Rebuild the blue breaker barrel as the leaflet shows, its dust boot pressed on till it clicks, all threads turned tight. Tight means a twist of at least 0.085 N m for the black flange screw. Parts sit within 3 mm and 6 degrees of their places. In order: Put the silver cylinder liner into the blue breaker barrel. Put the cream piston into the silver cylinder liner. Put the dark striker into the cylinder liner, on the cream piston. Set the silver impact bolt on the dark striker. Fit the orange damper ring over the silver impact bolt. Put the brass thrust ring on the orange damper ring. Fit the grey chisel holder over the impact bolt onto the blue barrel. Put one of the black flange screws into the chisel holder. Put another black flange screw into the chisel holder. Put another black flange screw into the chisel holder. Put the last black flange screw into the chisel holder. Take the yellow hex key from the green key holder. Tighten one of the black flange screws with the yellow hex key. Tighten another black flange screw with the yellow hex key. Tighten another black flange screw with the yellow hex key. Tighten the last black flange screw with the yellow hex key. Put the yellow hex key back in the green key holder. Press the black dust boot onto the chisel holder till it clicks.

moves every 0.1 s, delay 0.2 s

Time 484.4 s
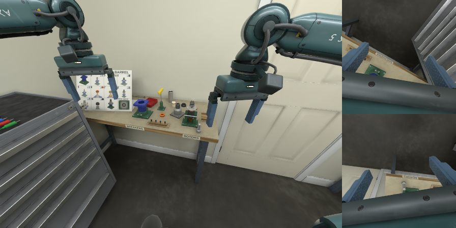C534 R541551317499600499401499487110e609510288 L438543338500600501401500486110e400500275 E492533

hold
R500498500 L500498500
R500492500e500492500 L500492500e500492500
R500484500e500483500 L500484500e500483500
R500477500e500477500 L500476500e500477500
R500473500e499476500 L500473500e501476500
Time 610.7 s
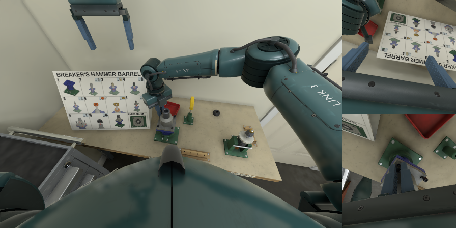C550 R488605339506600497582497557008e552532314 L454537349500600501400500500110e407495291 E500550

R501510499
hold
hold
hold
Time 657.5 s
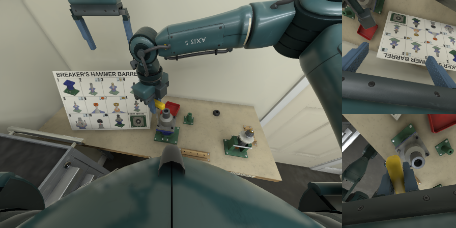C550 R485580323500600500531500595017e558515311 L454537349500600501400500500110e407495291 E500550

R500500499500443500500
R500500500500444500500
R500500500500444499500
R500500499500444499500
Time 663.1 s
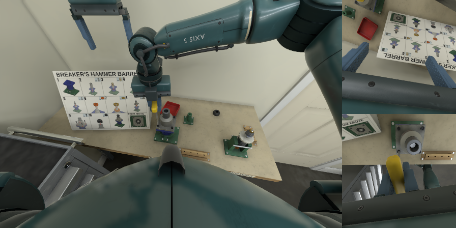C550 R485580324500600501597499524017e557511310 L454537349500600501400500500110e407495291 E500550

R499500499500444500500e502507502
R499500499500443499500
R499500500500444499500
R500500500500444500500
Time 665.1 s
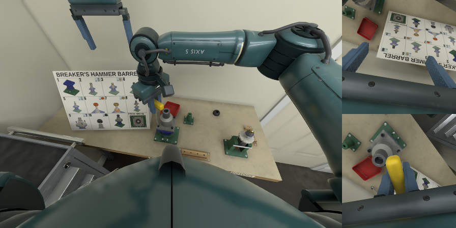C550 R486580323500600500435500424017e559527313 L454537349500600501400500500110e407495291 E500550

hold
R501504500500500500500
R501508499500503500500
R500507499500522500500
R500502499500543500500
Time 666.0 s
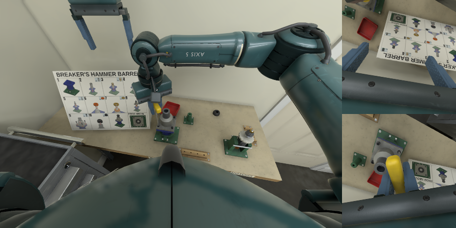C550 R486582323500600500403500474017e560525313 L454537349500600501400500500110e407495291 E500550

R500502500500557500500
R500502500500557500500e498493499
R500502500500556500500
R500502500500557500500
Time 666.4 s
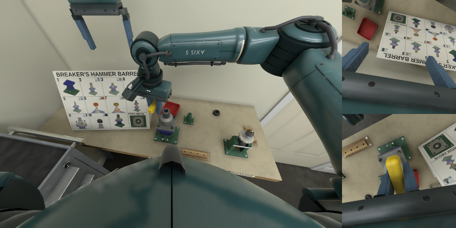C550 R485582323499600500415500553017e560523313 L454537349500600501400500500110e407494291 E500550

R500502500500557500500
R501502500500554500500e498491498
R501502500500541500500
R501502500500528500500
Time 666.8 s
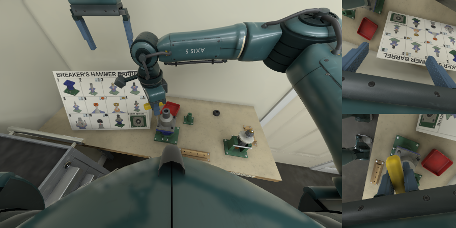C550 R485582323499600500489499599017e559520312 L454537349500600501400500500110e407495291 E500550

R500502500500521499500
R500502500500519499500
R501502500500518500500
R501502501500521500500
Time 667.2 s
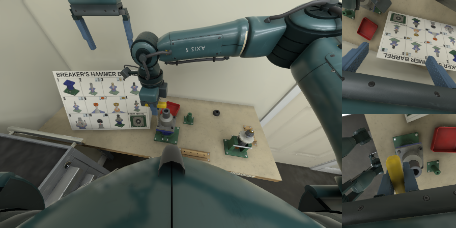C550 R485582323500600501521499598017e558518312 L454537349500600501400500500110e407495291 E500550

R501502501499534500500
R501502501500548500500
R501502500500555500500e497489497
R501502500500556500500
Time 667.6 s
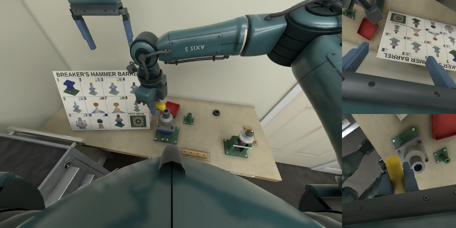C550 R485582324499600501566500575017e559517311 L454537349500600501400500500110e407495291 E500550

R501502500500556500500
R501502500500554500500
R501502500500542500500
R501502500500528499500
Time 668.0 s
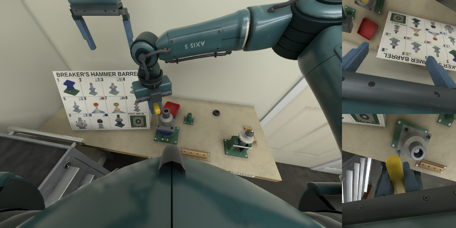C550 R486582324500600501599500514017e558512310 L454537349500600501400500500110e407495291 E500550

R501502500500521499500
R501502500500519499500
R501502500500518500500
R501502500500518500500
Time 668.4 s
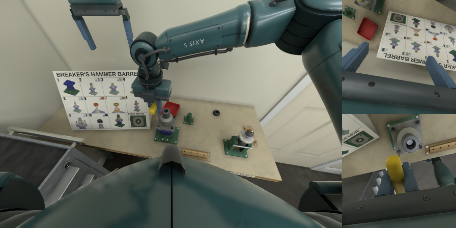C550 R486582324500600501595500469017e557511310 L454537349500600501400500500110e407495291 E500550

R501502500500519499500e497493497
R501502500500519499500
R501502500500519499500
R501502500500518499500
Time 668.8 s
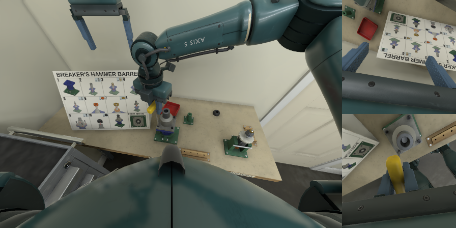C550 R486582324500600501585500448017e556508309 L454537349500600501400500500110e407495291 E500550

R501502500500518500500
R501502500500519500500
R501502501500519499500
R501502501499518499500
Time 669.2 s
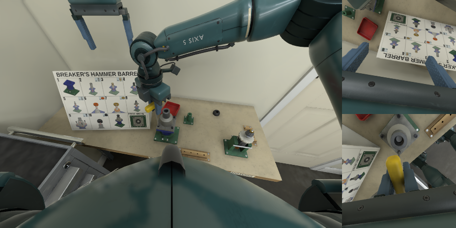C550 R486582323500600501566501425017e556506308 L454537349500600501400500500110e407495291 E500550

R501502500500518499500
R502502500500519500500
R502502500500519500500
R501501500500517499500
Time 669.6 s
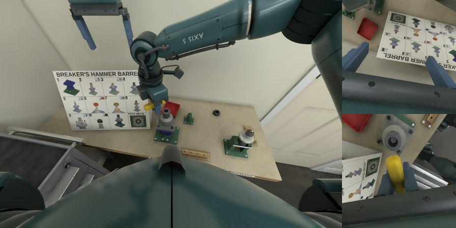C550 R486582323500600500546500411017e555505307 L454537349500600501400500500110e407495291 E500550

R501500500500511499500
R501499500
R501497500
R501496500
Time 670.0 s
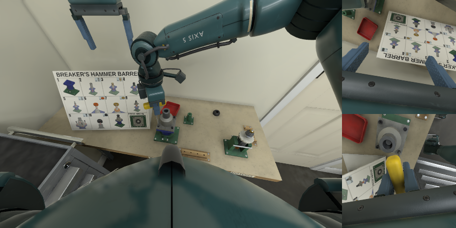C550 R486582323499600500527500404017e555504307 L454537349500600501400500500110e407495291 E500550

R501495500
R500496500500496499500
R499498500500477499500
R499500500500457499500
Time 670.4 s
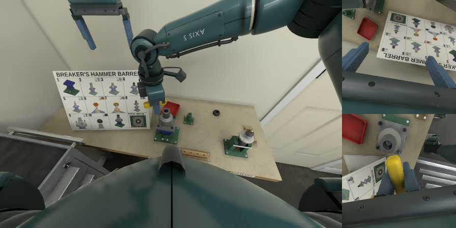C550 R486581323500600500528500404017e555503306 L454537349500600501400500500110e407495291 E500550

R500500501500447500500
R499500501500444500500
R499500500500443500500
R499500500500444500500
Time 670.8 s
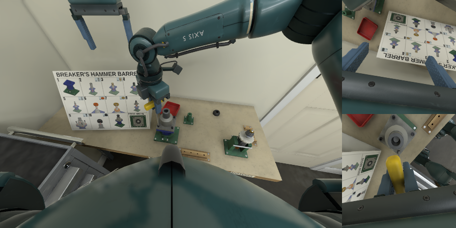C550 R486581324501600500578500437017e556508308 L454537349500600501400500500110e407495291 E500550

R500500500500444499500
R499500500500443499500
R499500499499443499500
R499500499499444500500
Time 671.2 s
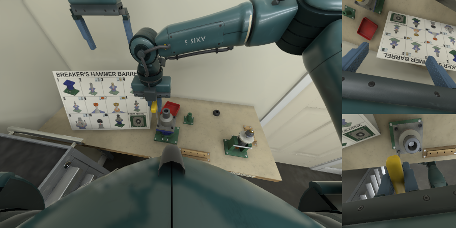C550 R486581324501600501599499514017e558513310 L454537349500600501400500500110e407495291 E500550

R500500500500444500500
R500500500500444500500
R500500499500443499500e500507502
R500500499500444499500
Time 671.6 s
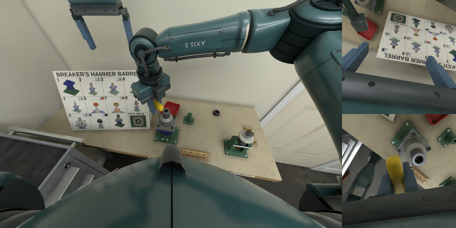C550 R486581324500600501549500587017e559517312 L454537349500600501400500500110e407495291 E500550

R500500499500443499500
R500500500499444500500
R500500500499444500500
R500500500500443499500
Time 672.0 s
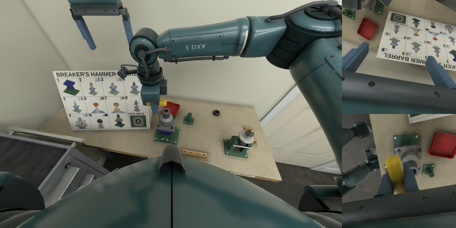C550 R486581323500600501480499598017e559521312 L454537349500600501400500500110e407495291 E500550

R500500499500443499500
R500500499500443499500
R500500500500444500500
R500500500500444500500
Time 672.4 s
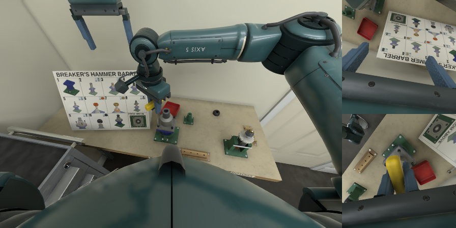C550 R486581323500600500415500553017e560524313 L454537349500600501400500500110e407495291 E500550

R501500500499443499500
R501500500500444499500
R500500500500443499500
R500500500500447499500
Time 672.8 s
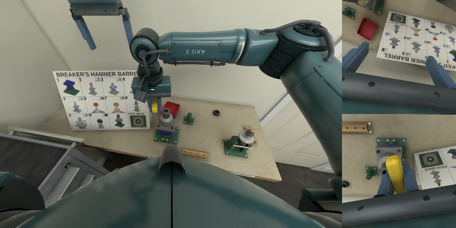C550 R486581323500600500407500464017e560527313 L454537349500600501400500500110e407495291 E500550

R500500500500466500500
R500500500500487500500
hold
hold
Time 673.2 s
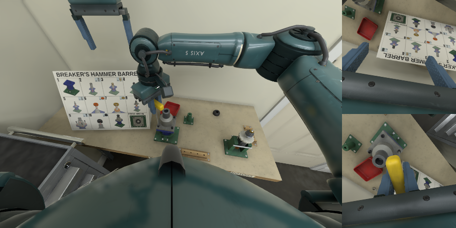C550 R486581323500600500435500424017e560528314 L454537349500600501400500500110e407495291 E500550

R500504500e500499500
R500507500500503500500e501501500
R500506500500522501500e500500500
R500502500500544501500e502496499
